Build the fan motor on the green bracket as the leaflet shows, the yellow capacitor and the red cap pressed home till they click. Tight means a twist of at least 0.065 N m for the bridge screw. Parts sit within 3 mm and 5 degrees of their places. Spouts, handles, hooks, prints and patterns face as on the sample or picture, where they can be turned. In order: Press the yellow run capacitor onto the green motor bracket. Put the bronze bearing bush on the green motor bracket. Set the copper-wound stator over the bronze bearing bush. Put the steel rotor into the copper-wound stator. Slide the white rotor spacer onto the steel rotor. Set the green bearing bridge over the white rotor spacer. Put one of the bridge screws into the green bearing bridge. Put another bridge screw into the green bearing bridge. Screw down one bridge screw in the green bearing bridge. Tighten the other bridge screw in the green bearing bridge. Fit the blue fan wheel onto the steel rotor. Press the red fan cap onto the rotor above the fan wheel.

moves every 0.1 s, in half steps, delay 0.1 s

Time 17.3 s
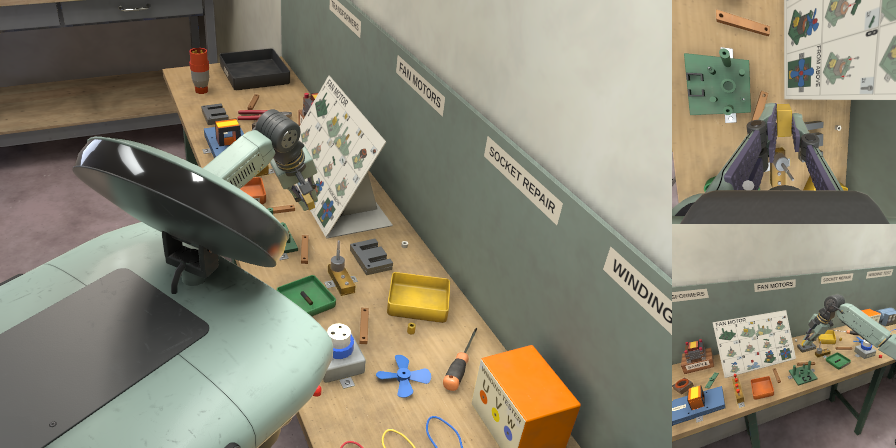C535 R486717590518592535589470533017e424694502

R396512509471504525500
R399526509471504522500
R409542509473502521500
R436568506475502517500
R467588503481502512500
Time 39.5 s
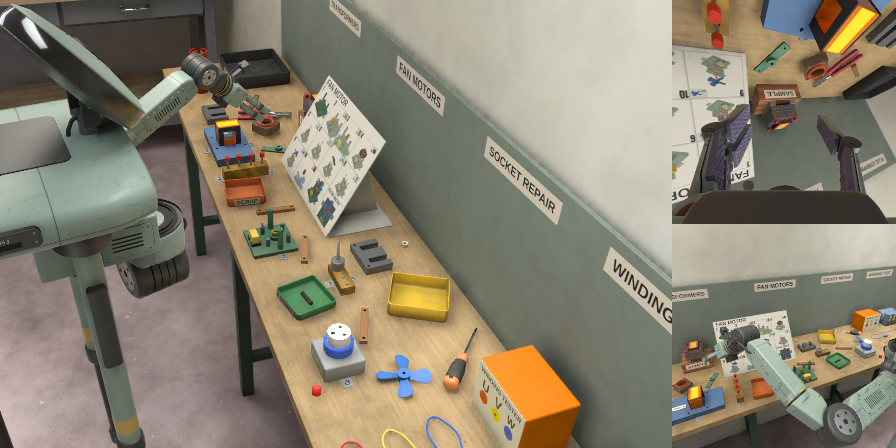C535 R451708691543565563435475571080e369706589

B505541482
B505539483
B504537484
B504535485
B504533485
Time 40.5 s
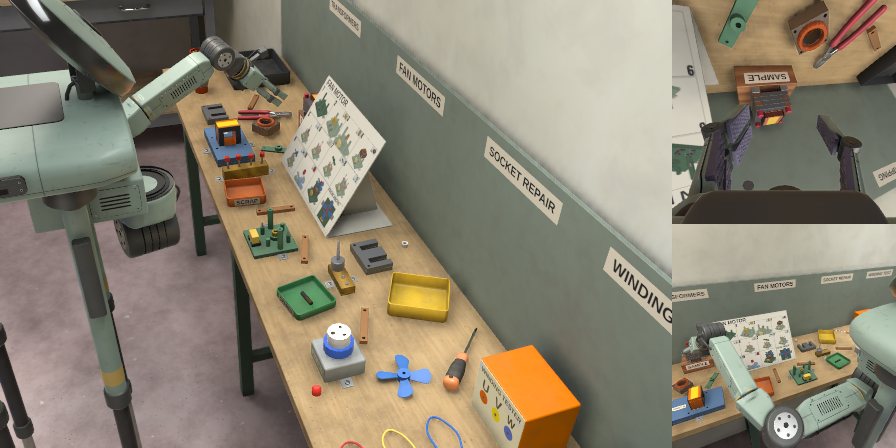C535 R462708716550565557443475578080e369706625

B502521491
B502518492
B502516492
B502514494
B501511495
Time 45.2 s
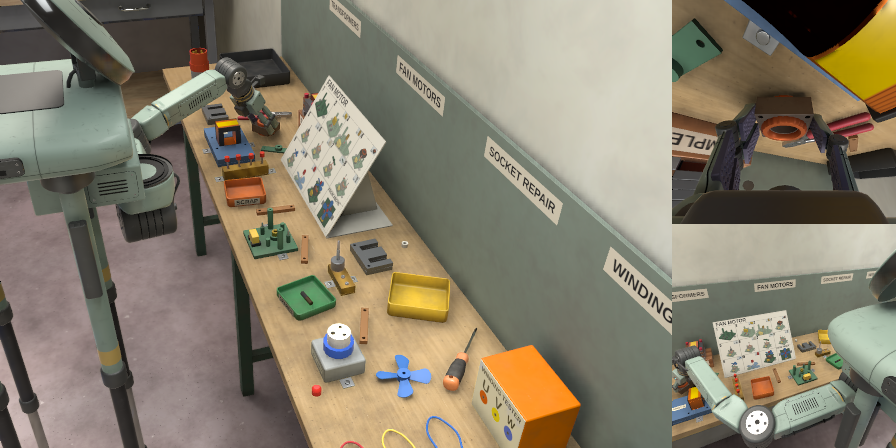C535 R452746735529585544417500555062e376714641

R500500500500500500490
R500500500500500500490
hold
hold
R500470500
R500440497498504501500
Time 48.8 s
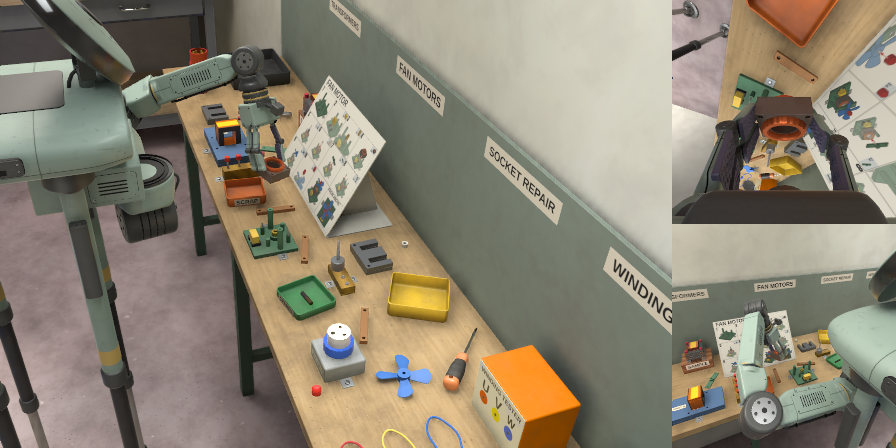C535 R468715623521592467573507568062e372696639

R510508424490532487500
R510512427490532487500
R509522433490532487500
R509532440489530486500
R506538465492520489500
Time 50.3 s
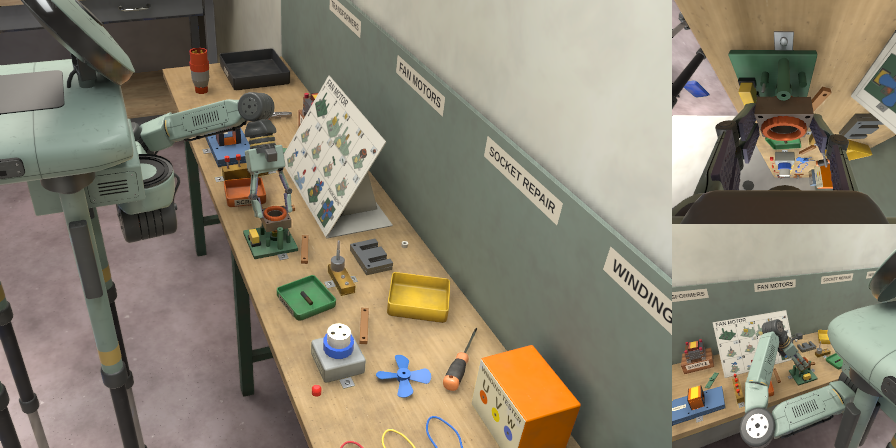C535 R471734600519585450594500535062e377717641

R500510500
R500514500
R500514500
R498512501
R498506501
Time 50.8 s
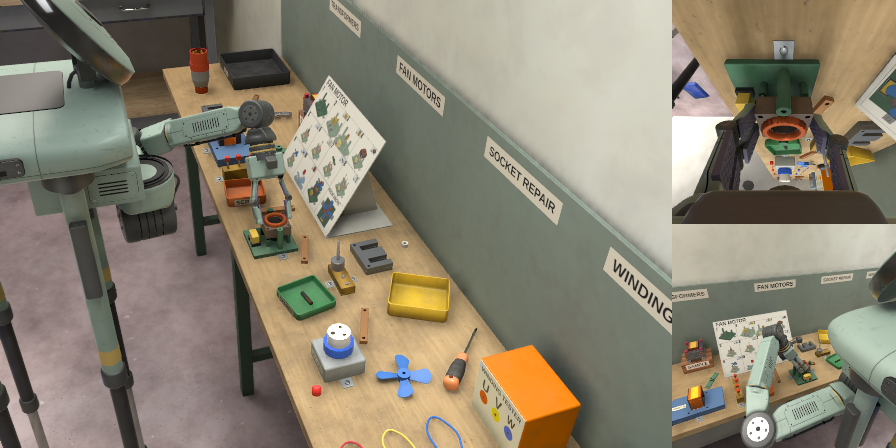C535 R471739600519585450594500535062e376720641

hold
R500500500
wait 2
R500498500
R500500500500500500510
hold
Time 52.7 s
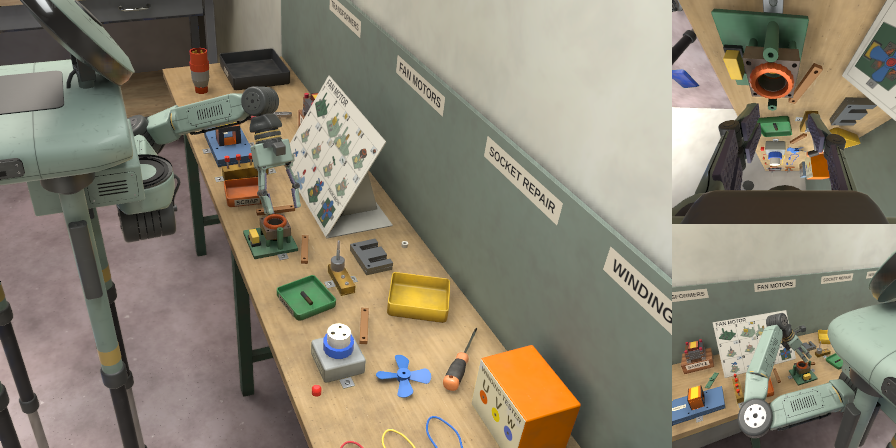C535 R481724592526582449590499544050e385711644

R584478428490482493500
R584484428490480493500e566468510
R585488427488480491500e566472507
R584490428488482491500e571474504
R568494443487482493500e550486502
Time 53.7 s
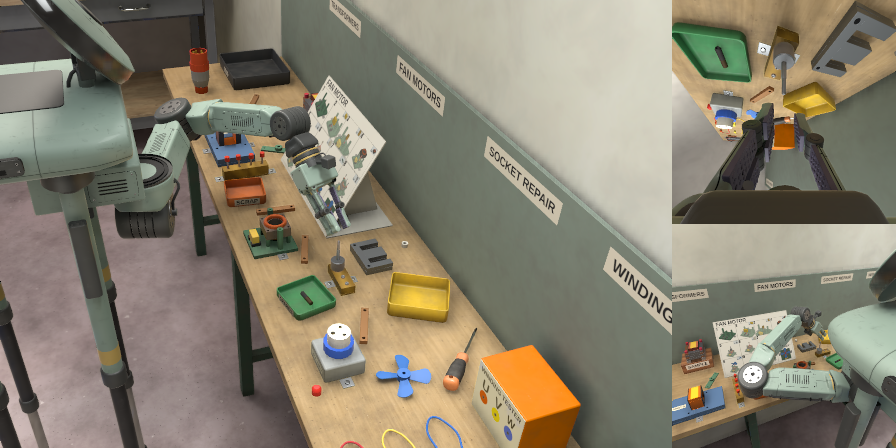C535 R510719567546571446576500565024e408701647

hold
hold
R501500502
R501502502
hold
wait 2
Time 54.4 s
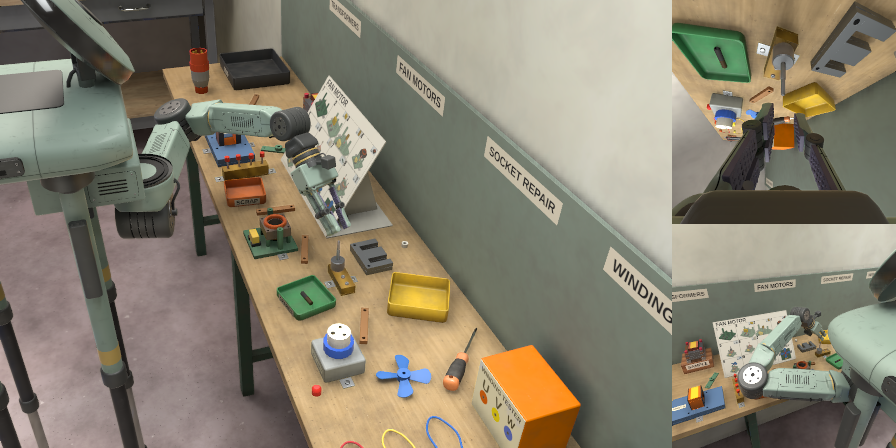C535 R510720567546571446576500565024e408702647

R499508498
R499516498
R499522498
R500524500
R502524499
R500524500
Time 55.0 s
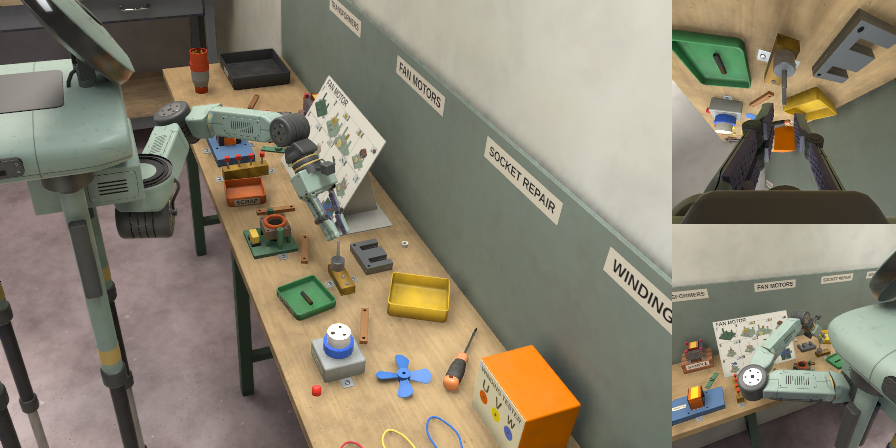C535 R509724567546571446576500565024e407703647

R500524500
R500524500
R500524500
R500522500
R500514500
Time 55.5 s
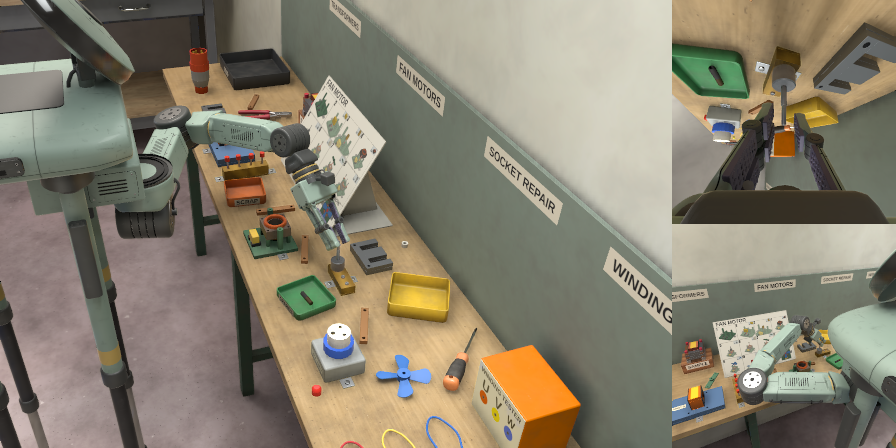C535 R510730567546571446576500565024e407707647

hold
hold
R500500500500500500476
hold
hold
hold
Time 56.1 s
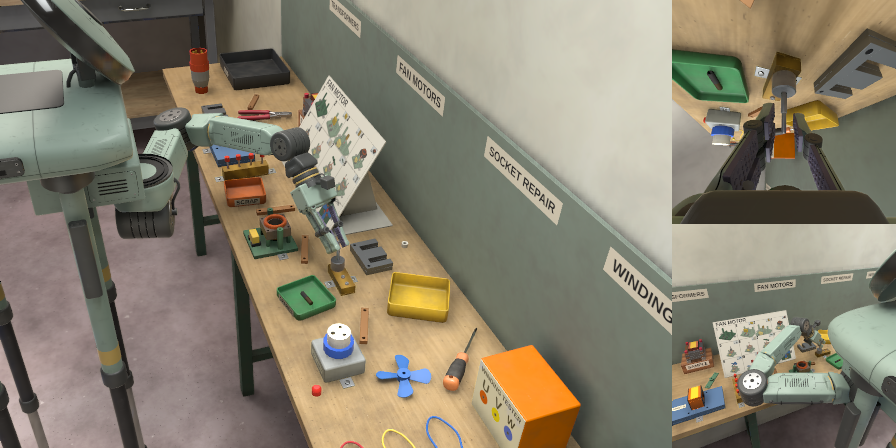C535 R510732567546571446576500565019e406708647

hold
hold
hold
hold
hold
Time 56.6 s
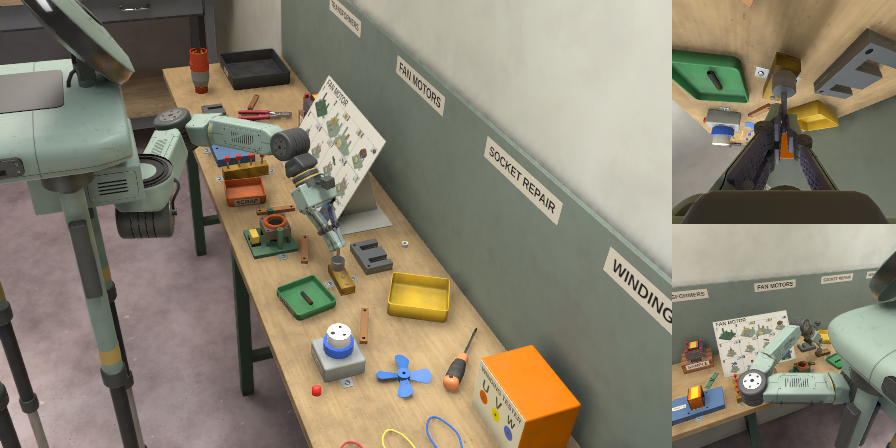C535 R510732567546571446576500565005e406708647

hold
R498470501
R494438505500502500500
R473424523501510502500
R446428544501516502500
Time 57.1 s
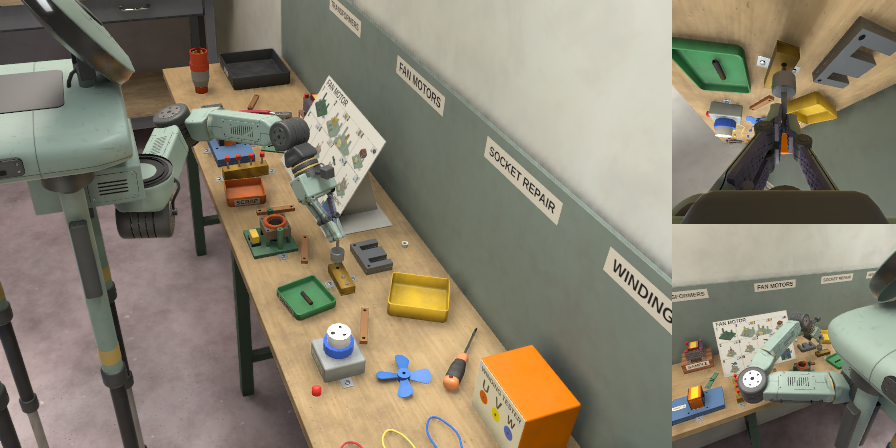C535 R508724568545571446577500564005e407705647

R429442559500518500500
R418456568500520500500
R415470570500520500500
R413478571500520500500
R413490571498518501500
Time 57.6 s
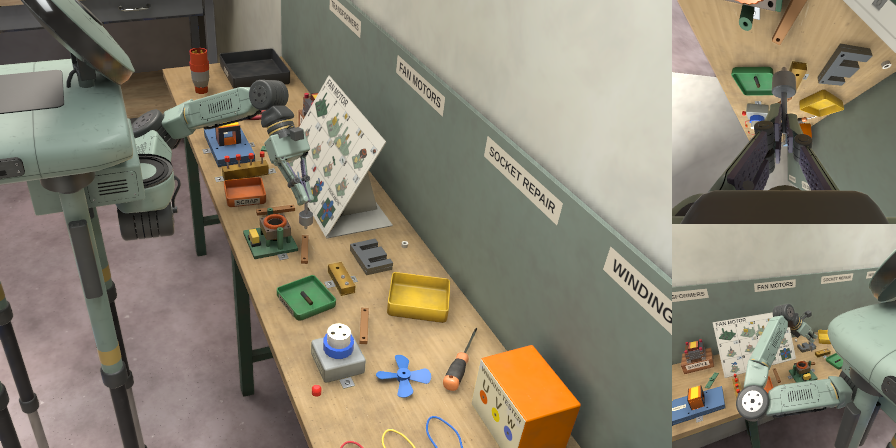C535 R489711584536571440586499550005e392710646

R415504570498520501500
R436520551498520501500
R462530529498518501500
R483524513500512500500
hold
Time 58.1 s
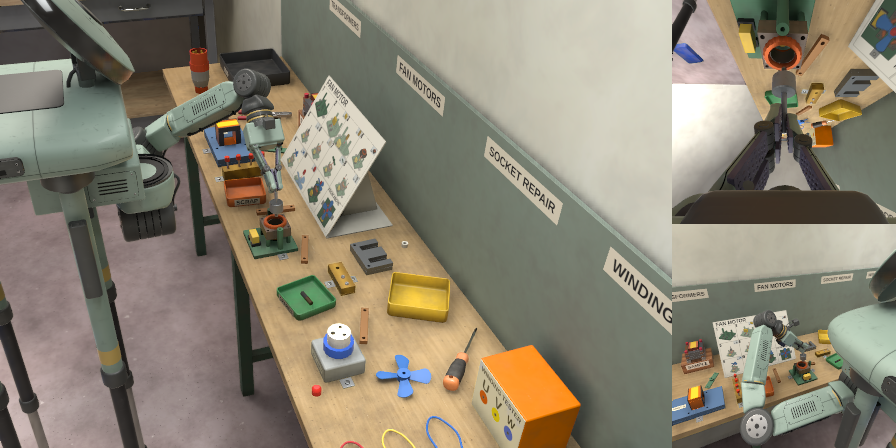C535 R472715598525570433594500535005e381722642

hold
hold
R500518500e495504496
R500536500
R499542498501500502500
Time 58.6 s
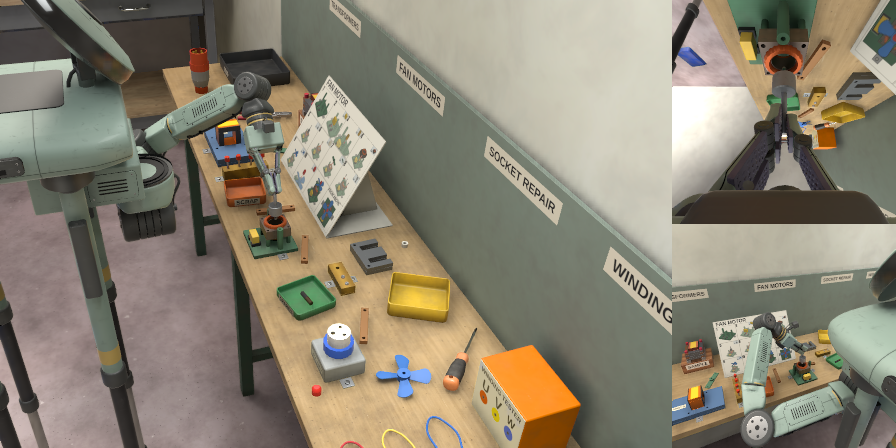C535 R472718598525571434594500535005e381722642

R497540500
R498528501
R500518500
R500514500
R500518500
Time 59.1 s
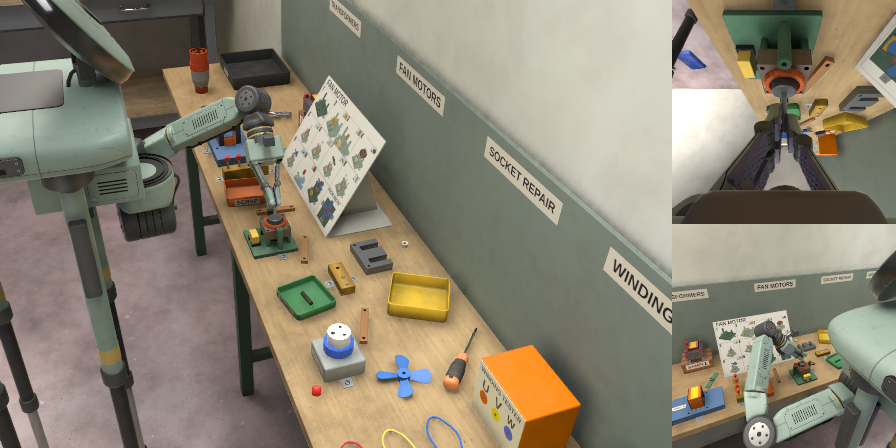C535 R472726598524571434594500535005e379727640

R500520500
R500520500
R500512500
hold
hold
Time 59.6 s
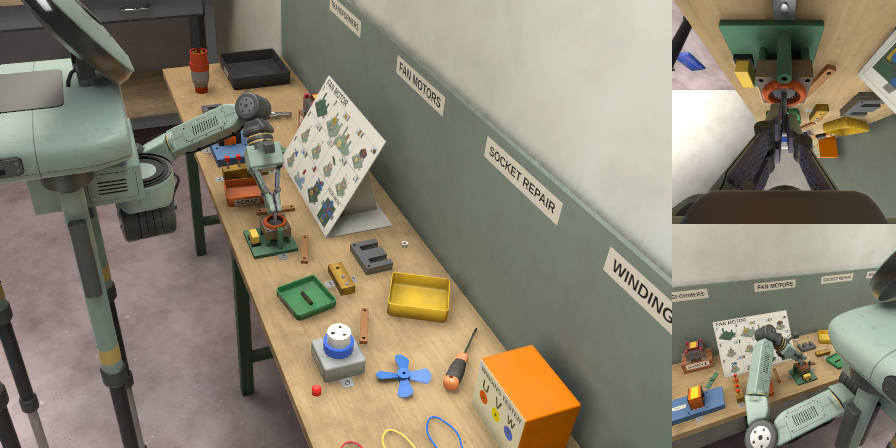C535 R472730598524571434594500535005e378731639

hold
R500500500500500500514
hold
hold
hold
hold
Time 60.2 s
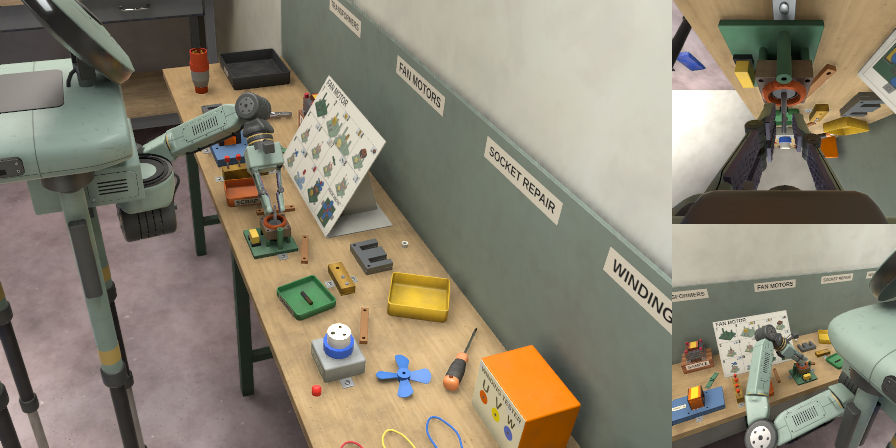C535 R472730598524571434594500535020e378731639

hold
R500468500
R506440501503500500505
R537432499512500503500
R570440497519500505500
R595446496526498508500e597388529
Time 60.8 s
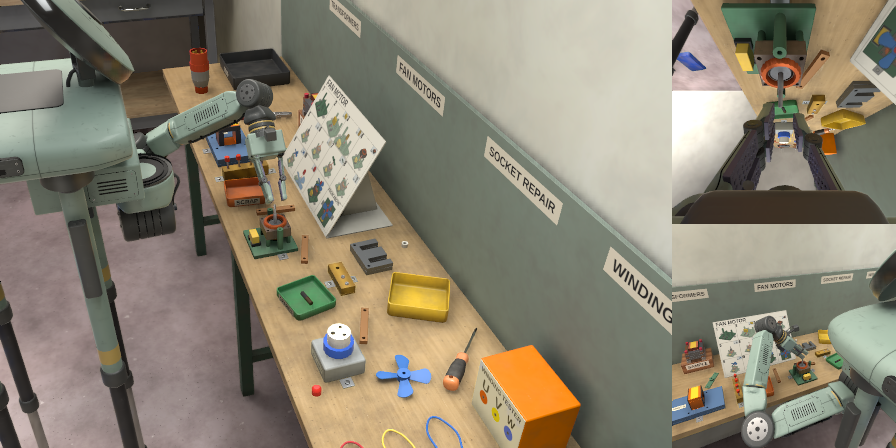C535 R477718598523575438594499535025e388716644

R603452497529498508500e608384516
R605454495530498507500e611384501
R605456495530498507500
R606460497529498508500
R604464498528498507500
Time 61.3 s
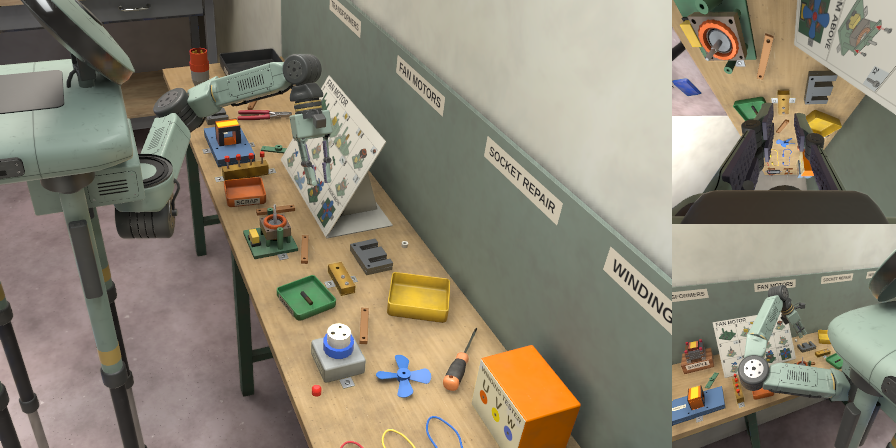C535 R501706597518589458594498535025e412691645

R607468499529498505500
R609472497530498507500
R612480498530498507500
R612490498532500506500
R607510499532498506500
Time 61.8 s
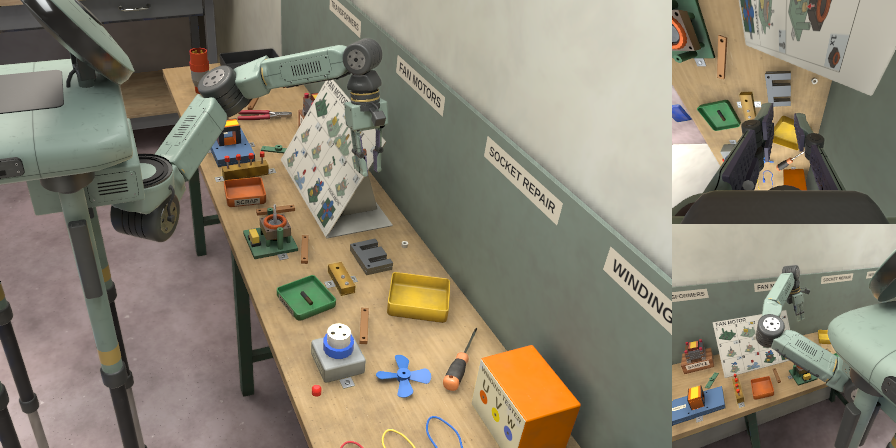C535 R530698596511598483594496535025e444672631

R600534499530498507500
R571570501528498507500
R541598504522500503500
R516614505514500502500
R504618502
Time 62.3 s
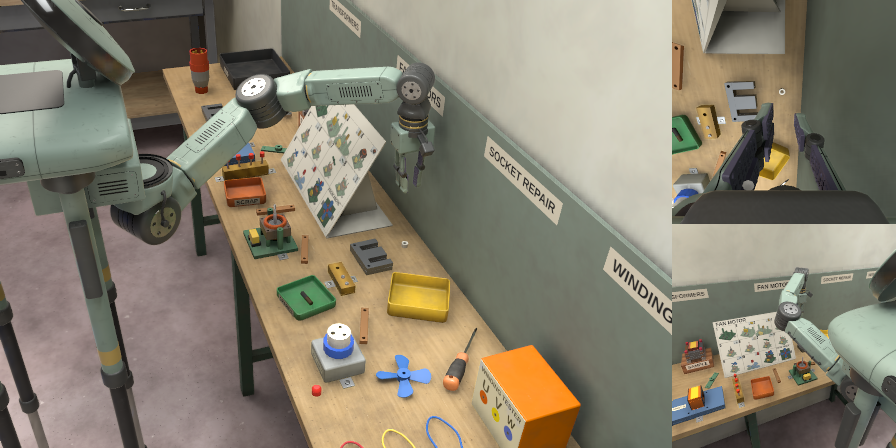C535 R551710595504600507594494534025e465671616

R498614501502500499500
R498610501
R500588503
R500566500
R500534500
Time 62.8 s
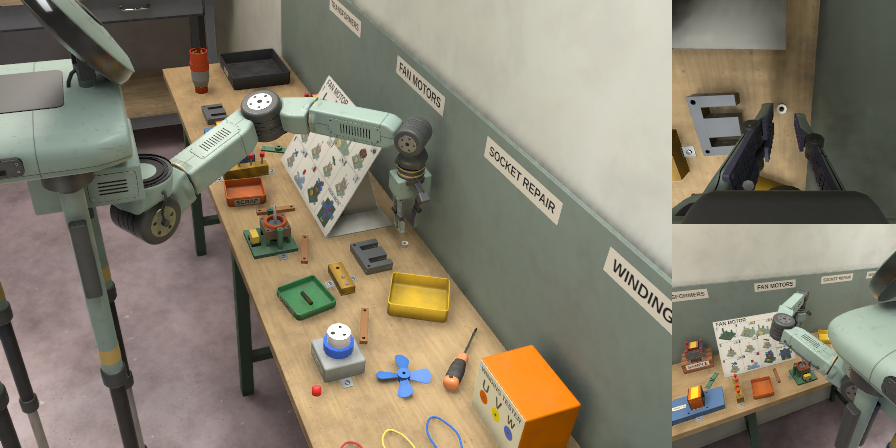C535 R552739596504599510594493534025e465683622

hold
hold
hold
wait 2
R502510499
R500520497
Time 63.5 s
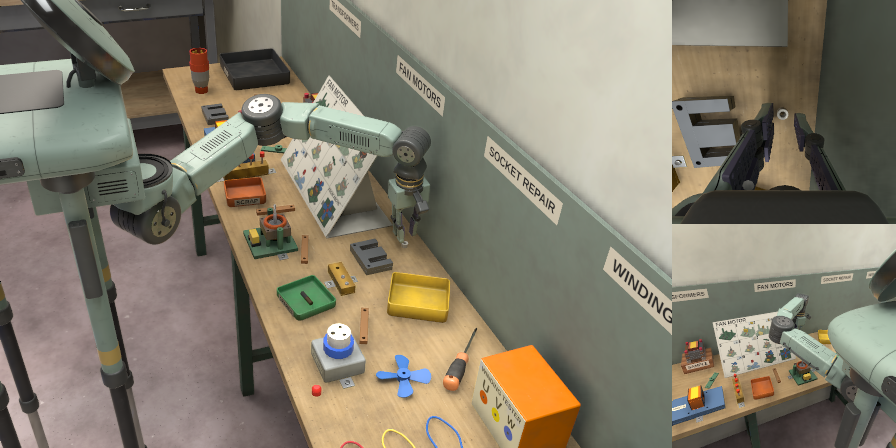C535 R552744595504599510594493534025e465686622

R500524497
R500522500
R500520500
R500518500
R500512500
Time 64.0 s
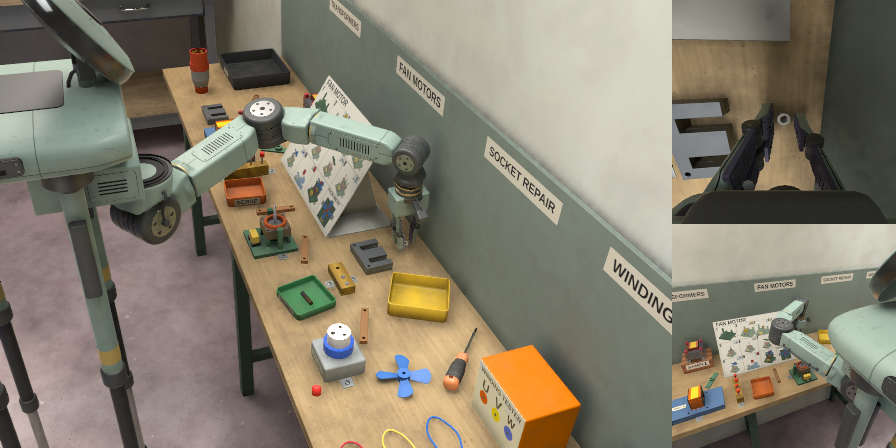C535 R552749595504599510594493534025e465688623

hold
hold
R500500500500500500475
hold
hold
hold
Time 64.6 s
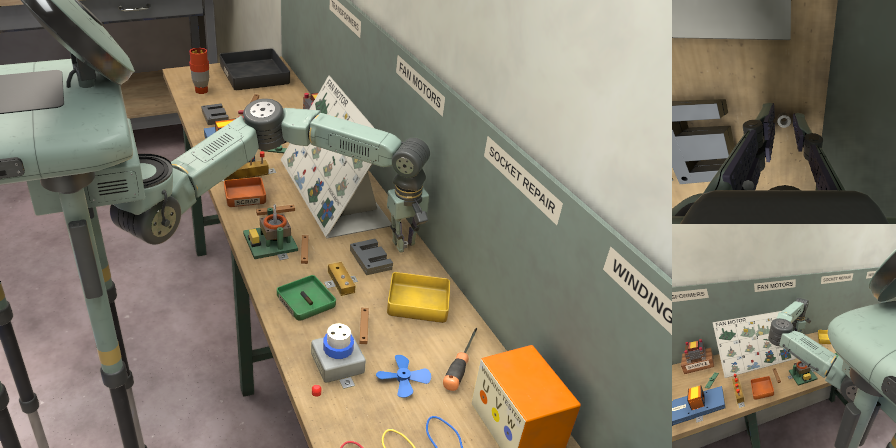C535 R552750595504599510594493534020e465689623

hold
hold
hold
hold
R500468500
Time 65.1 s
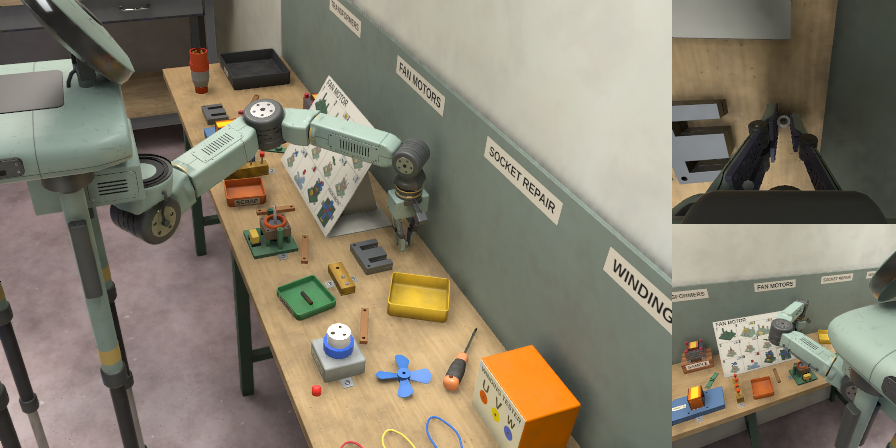C535 R552750595504599510594493534014e465689623

R497436500
R485410497500496500500
R468408491500492500500
R439422483498488501500
R413442478498486501500
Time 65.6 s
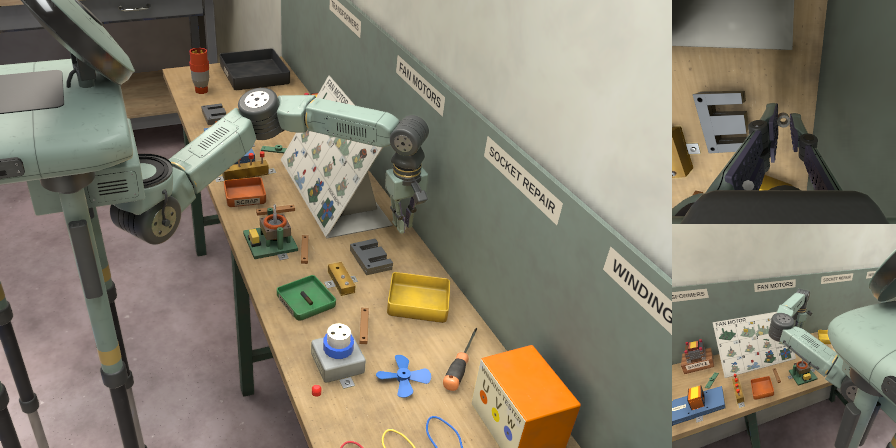C535 R547731594505599510592492538014e460678623

R399456476500484503500
R396464476500484503500
R392468477500484503500e434492533
R391470480500484503500e439502532
R391472480498482504500
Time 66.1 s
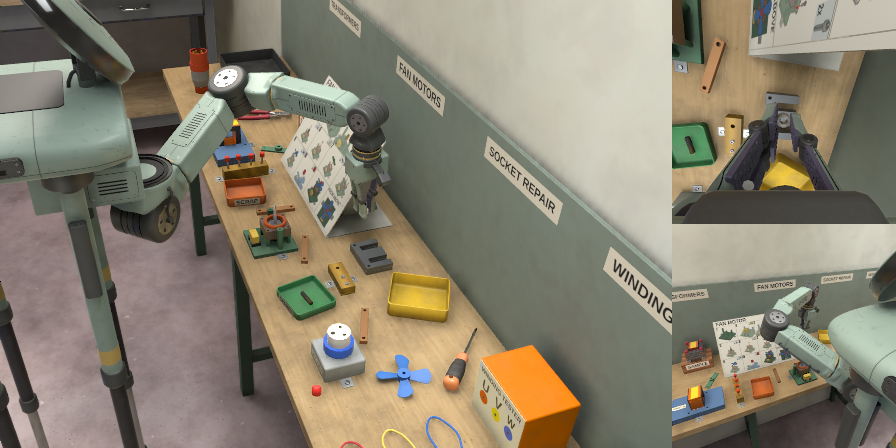C535 R523721588504599510587492549014e445672630

R389472479500482503500
R389474484498484501500
R389474487498484501500
R387476491500482503500
R388476498500482503500
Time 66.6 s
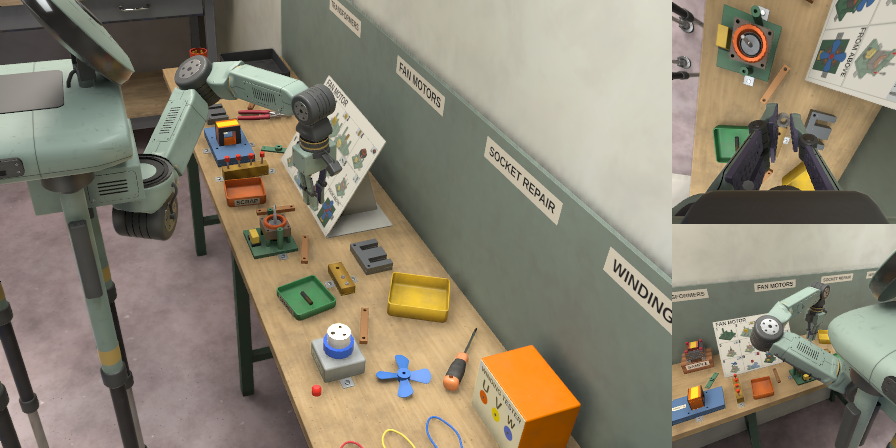C535 R494713584503599510578492562014e424668635

R391478515498484504500
R407488533498484504500
R455514557500482503500e422516504
R504542568500484503500e456518506
R519556548500488503500
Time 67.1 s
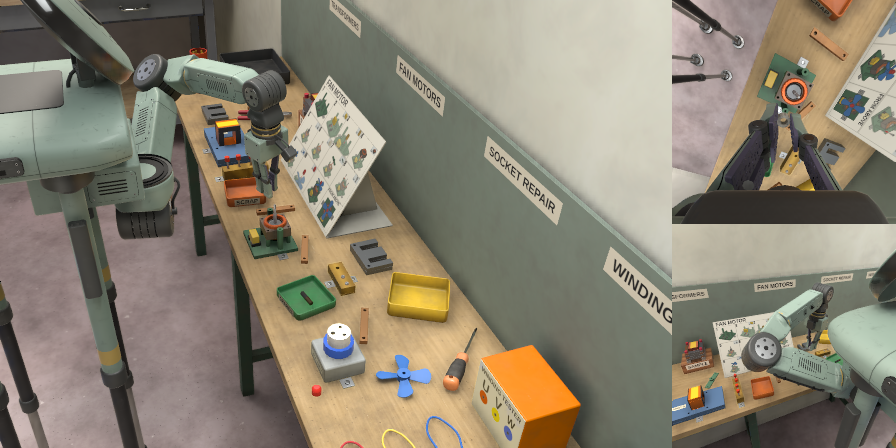C535 R470710590500599511568492573014e401670638

R512554519
R502534503500498497500
hold
hold
hold
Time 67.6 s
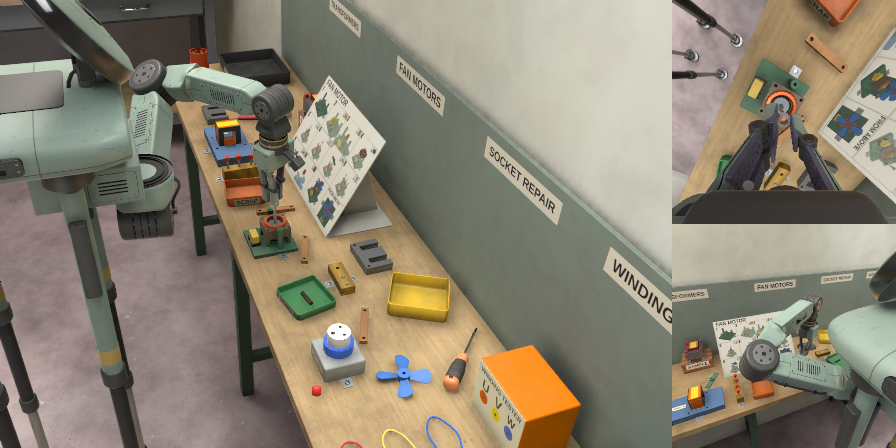C535 R472720596499599510563493577014e399674639

R502504499
R502510499
R500512500
R500512500
R500516500
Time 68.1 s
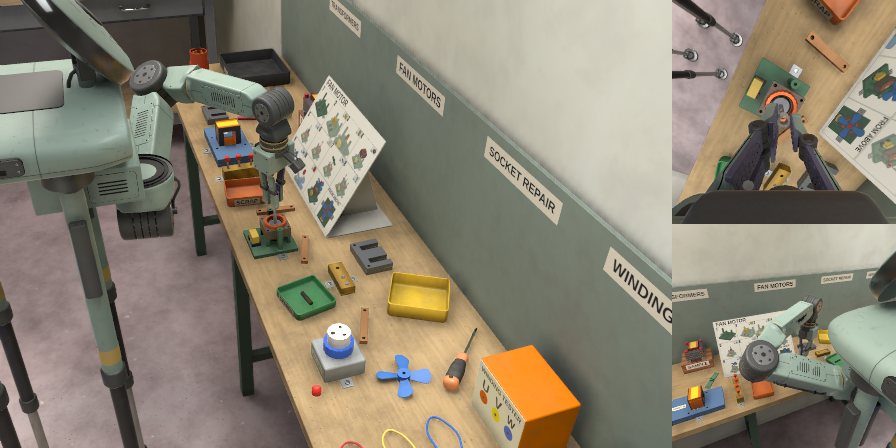C535 R472722596499599510563493577014e399674640

R500524500
R500528500
R500528500
R500528500
R500528500
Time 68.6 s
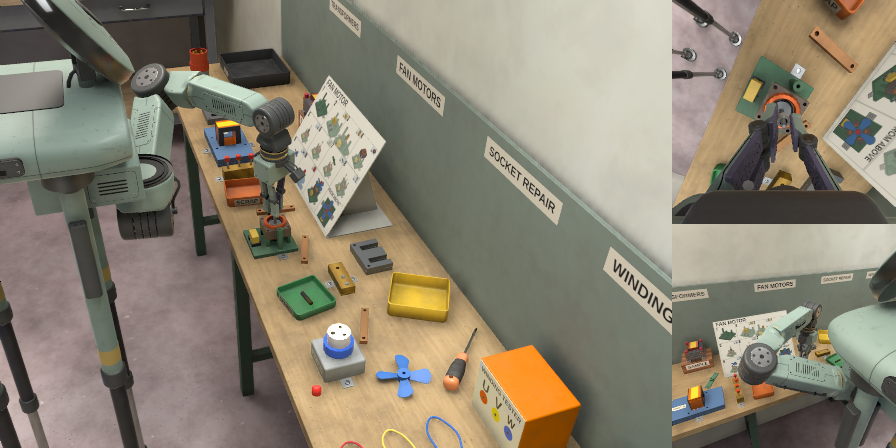C535 R473729596499599510563493577014e399677641

R500524500
R500520500
R500512500
R500504500
hold
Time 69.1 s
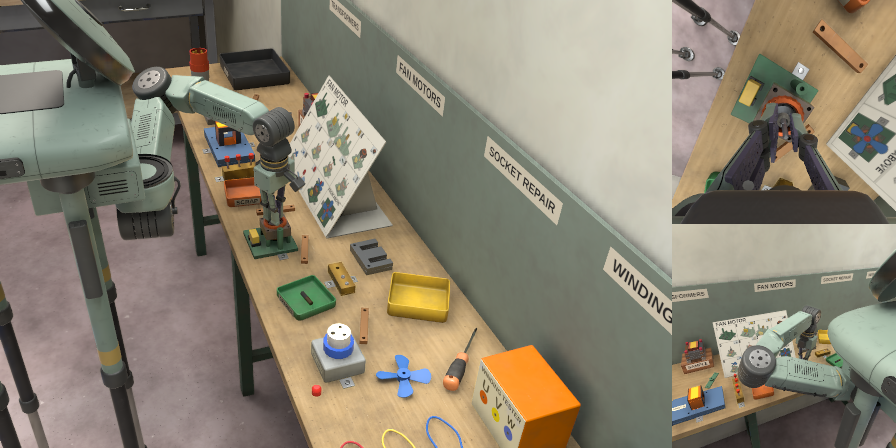C535 R473734596499600510563493577014e399679641

hold
R500500500500500500510
R500500500500500500509
hold
hold
hold
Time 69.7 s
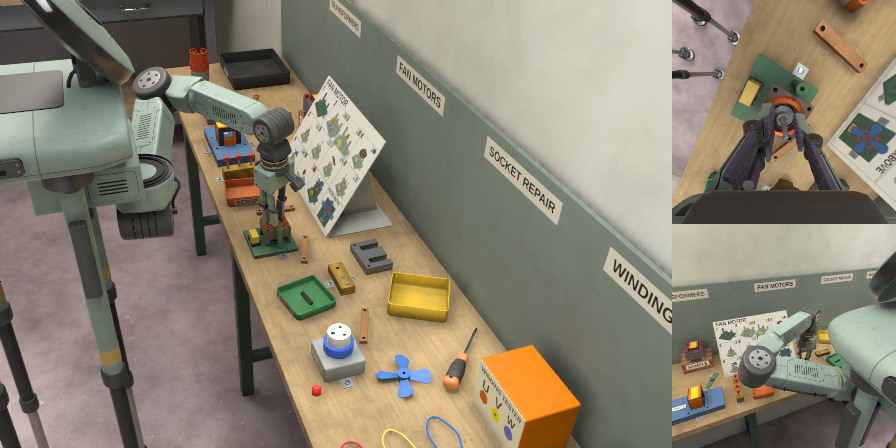C535 R473734596499600510563493577023e399679641

hold
R500470500
R500440503
R500416510495494496500
R499412526491490492511
R497428558492486483500
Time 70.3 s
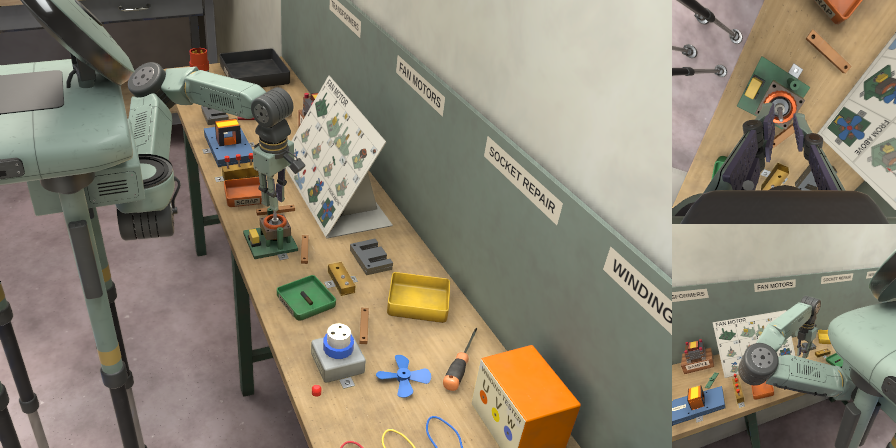C535 R473721598501600508561493579023e397676640

R497454588495482476500
R496476606501478472500
R495488612507478470500
R495496609511478472500
R495502609513478475500
